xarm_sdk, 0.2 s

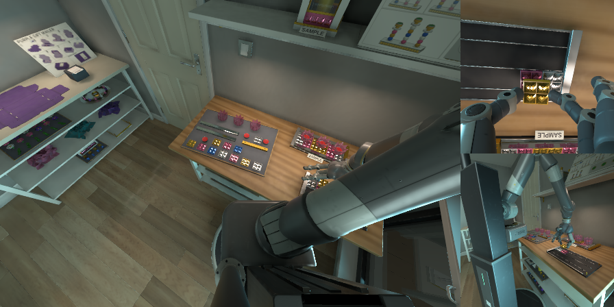R 304 -329 75, 4 6 -100, 45 89 7, 42, tips 0 -36 176, 30 99 175, 0 30 177, -30 108 170. Camera 9 157 825, 53 0 -85, 1 -100 0
arm.set_servo_cartesian([304.3, -328.7, 75.4, 175.9, 0.2, 152.9])
arm.set_gripper_position(234)
arm.move_thumb(0.0, -35.6, 175.7)
arm.move_index(30.3, 99.1, 174.9)
arm.move_middle(0.0, 29.6, 177.4)
arm.move_ring(-30.3, 108.2, 170.1)

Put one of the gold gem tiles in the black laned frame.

arm.set_servo_cartesian([276.6, -373.0, 75.3, 175.5, 0.2, 152.5])
arm.set_gripper_position(150)
arm.move_thumb(0.0, -23.1, 172.7)
arm.move_index(30.3, 98.9, 175.1)
arm.move_middle(0.0, 13.4, 173.1)
arm.move_ring(-30.3, 108.5, 170.3)
